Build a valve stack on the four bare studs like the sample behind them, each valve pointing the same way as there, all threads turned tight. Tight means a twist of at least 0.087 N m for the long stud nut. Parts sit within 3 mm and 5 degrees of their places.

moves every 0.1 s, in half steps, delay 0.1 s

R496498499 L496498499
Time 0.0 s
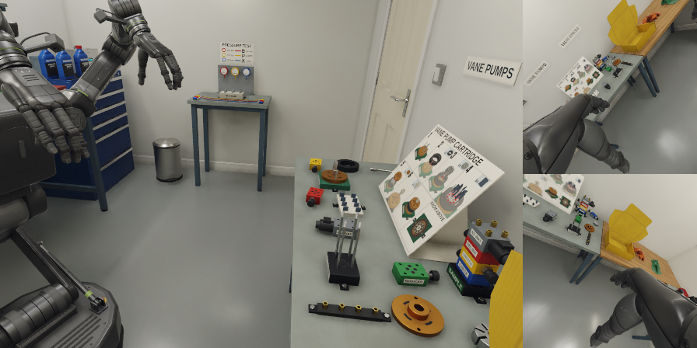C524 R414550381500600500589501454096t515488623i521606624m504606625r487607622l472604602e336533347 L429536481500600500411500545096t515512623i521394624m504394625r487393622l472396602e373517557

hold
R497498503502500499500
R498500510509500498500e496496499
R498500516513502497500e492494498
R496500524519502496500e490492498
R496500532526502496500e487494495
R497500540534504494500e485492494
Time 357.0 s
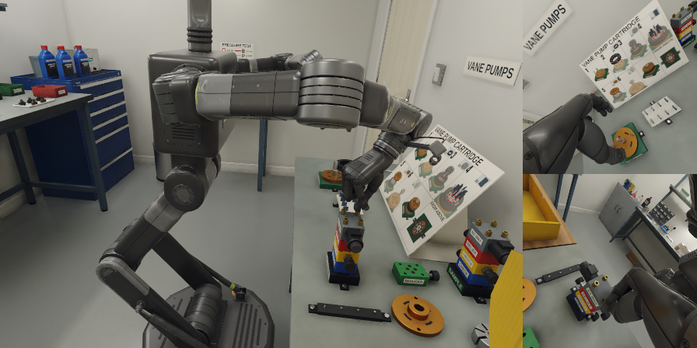C524 R563589402500600500407500464000t509550619i520531617m506544568r491540560l479540555e530520367 L570570506500600500401500511073t515497625i523410626m506409626r490460566l478461559e526529585

Rt508515493i501494496m500500497r499501498l500501498
Rt508513495i501495497m500500497l500501498
R500500498t508509497i500497499m500501498
Rt509510496i501495497r500502499l500501499
Rt508505499i500498499m500501498r500501498l500501499
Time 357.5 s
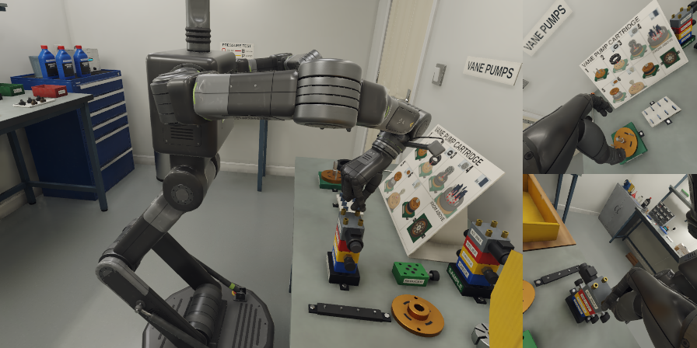C524 R562589401499600500407499464000t508552619i519536619m506545564r490541558l478541552e529520367 L570570506500600500401500511073t515497625i523410626m506409626r490460566l478461559e526529585

Rt507499501i500504502m500500497r500501497l500501498
Rt506493503i499510505m500501497
Rt507494502i499508503m500499500r500501500
R499500498t508505498i501497498m500499503r500501502l501499502
Rt509518491i503486490
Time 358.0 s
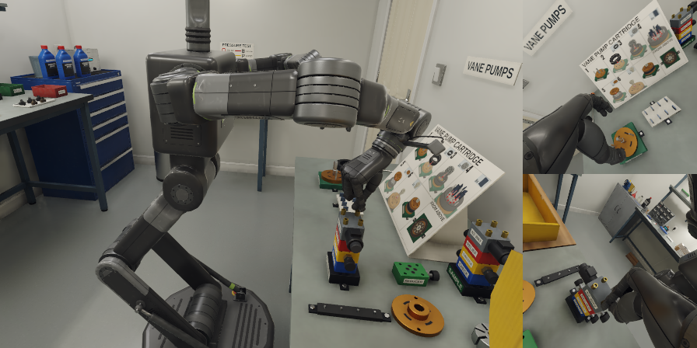C524 R562588401499600500407500464000t508549619i519537620m506545563r490542556l478542551e529520367 L570570506500600500401500511073t515497625i523410626m506409626r490460566l478461559e526529585

Rt510519491i504485490m500500501l500500501
R499500498t509517492i502489493m500500499r500500499
Rt509515493i502492494l500501499
Rt509514494i502492494m500500499
Rt509513495i502493495
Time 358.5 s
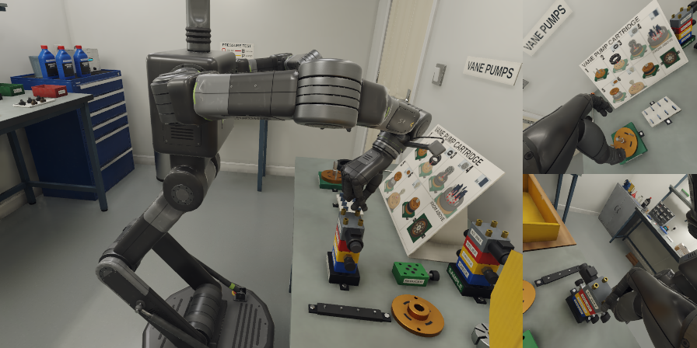C524 R563589401499600500407499464000t509553618i520532617m506545564r490543557l478542551e529520367 L570570506500600500401500511073t515497625i523410626m506409626r490460566l478461559e526529585

Rt509515493i502491495
R498498500500502498500t509514493i502492495
R498498500500510498500t507499500i500504502m500501497r500501498l500501498
R498498500500518500500t506494502i499508504
R499500498500522500500t506489504i499514507r499501498
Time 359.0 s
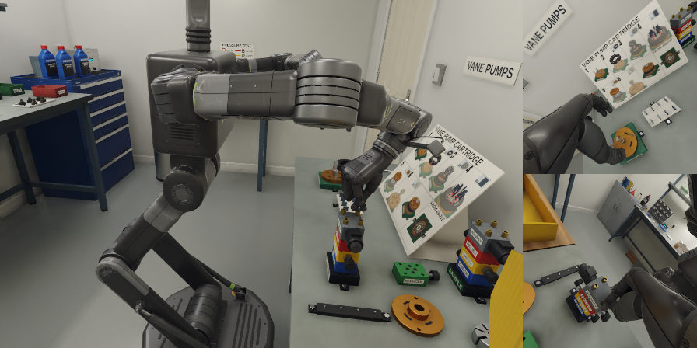C524 R562589401500600500405500470000t509552618i519536619m506546561r490543555l478543550e529520366 L570570506500600500401500511073t515497625i523410626m506409626r490460566l478461559e526529585

R499500498500524500500t505489504m500499501r499500501l501499501
R498500500500524500500t506496502i500506502m500498504r500499503l501498503
R498502500500524500500t507508497i502494496m500498505r500499504l501498504
R499502498500522500500t509518492i504485490m500499502r500499502l500499502
R499500498500520500500i503487492m500500499r500500499l500501500
